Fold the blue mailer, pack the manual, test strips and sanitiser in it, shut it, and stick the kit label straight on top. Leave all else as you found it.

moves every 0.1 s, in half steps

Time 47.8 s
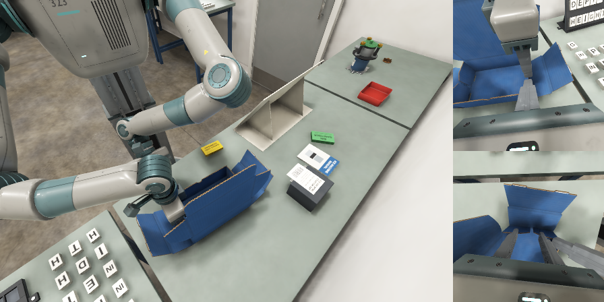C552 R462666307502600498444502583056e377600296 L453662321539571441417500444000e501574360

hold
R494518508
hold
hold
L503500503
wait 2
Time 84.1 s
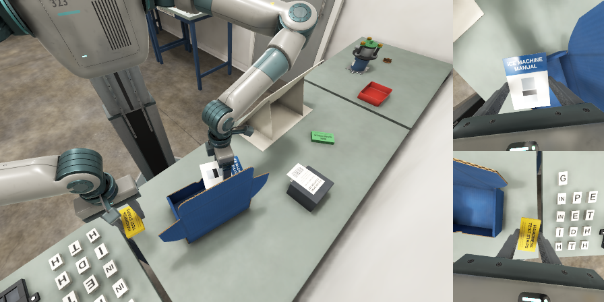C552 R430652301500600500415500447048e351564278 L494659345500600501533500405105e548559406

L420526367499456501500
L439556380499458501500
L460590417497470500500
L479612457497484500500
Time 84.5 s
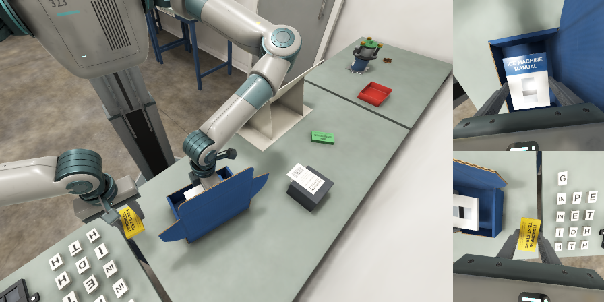C552 R430652301500600500415500447048e351564278 L484668327500600501552501415105e536567388

L495604486
L503582500
L504548504
hold
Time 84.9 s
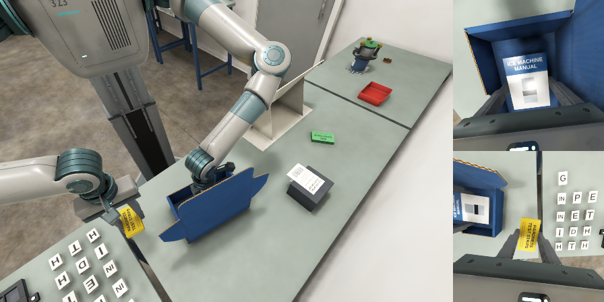C552 R430652301500600500415500447048e351564278 L484681326500600500553500415105e531577387

hold
hold
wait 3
L503498503
L503500503
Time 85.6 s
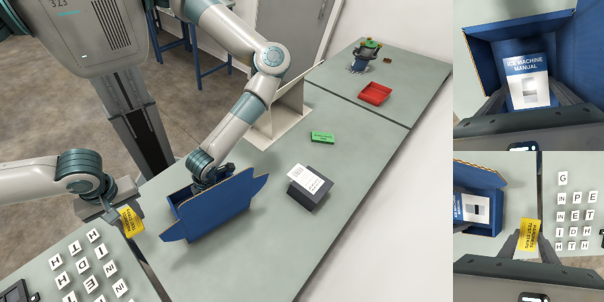C552 R430652301500600500415500447048e351564278 L484682326500600500553500415105e531577387

L503500503
hold
hold
R500498503499500499505 L500498503500500500511
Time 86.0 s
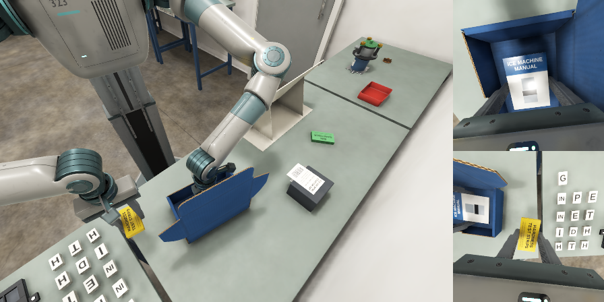C552 R430652301500600500415500447048e351564278 L484682326500600500553500415105e531577387

hold
hold
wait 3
L500496503
L500472503
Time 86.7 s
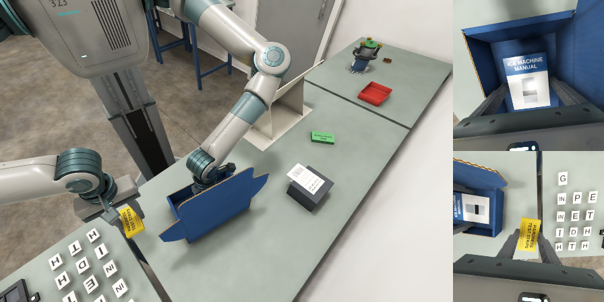C552 R430652301500600500415500447049e351564278 L484682326500600500553500415116e531577387

L500438503
R519494512 L508396512500502500500e531432507
R544488522 L518366529500506500496
R580478538 L541360557500512500500
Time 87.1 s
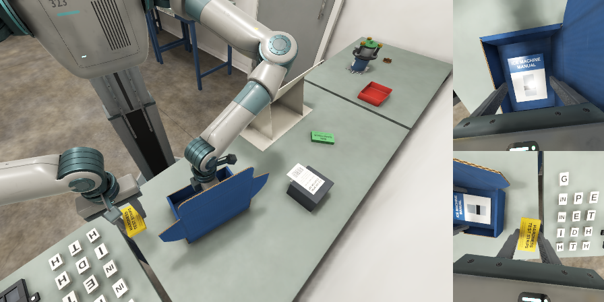C552 R432651302501600500415501447049e353564278 L485669327500600500552500414111e535569388

R610472549 L561372588500516500496
R630470560 L578390613500520500500
R640476565 L588402626501522501496
R639502563 L593410632503524500500e571428646
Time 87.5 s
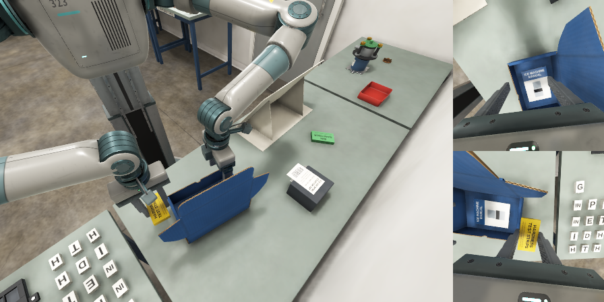C552 R448648309500600500415500447049e373564281 L494652340500600499545499410103e548556405

R629538561 L596416632503524500496
R609580552 L605432627501524499500
R587610542 L616450621503524500496
R557626527 L632480609503524500500
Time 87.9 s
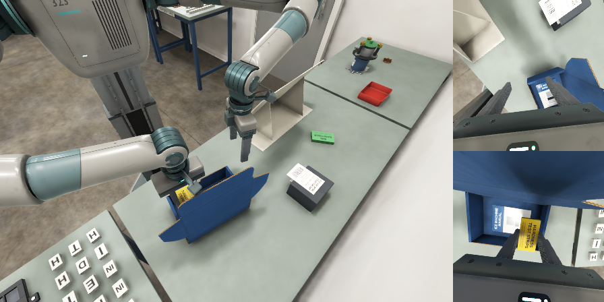C552 R471657319499600500415499447049e393571289 L513639362500600499531499405095e557546431

R530628516 L644506596503524500496e513492645
R510612505 L652528583501522499500e504498623
R499588499 L654538576501522499496e499502609
R496556498 L655542572501524499500e496504593
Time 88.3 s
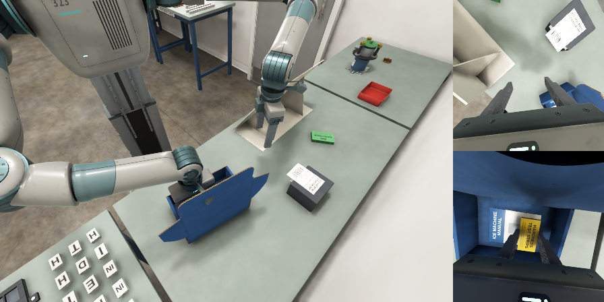C552 R475675321500600500415500447049e398582295 L537641376499600500518500402087e558545454

L657544574501524499496
R496510501 L657546574500524497500
L657546574499524499495
L657546574499524499500
